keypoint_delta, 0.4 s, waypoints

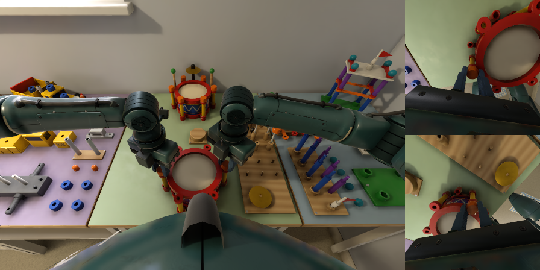R 68 434 281, 0 100 0, 71 0 -71, 24. L -115 434 263, 0 100 0, 90 0 -43, 24. Base. Head 0 48. Camera 545, 0 74 67, 100 0 0

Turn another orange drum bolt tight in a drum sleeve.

R499500500513500498488500502 L500500499488500500513500504 B500500500
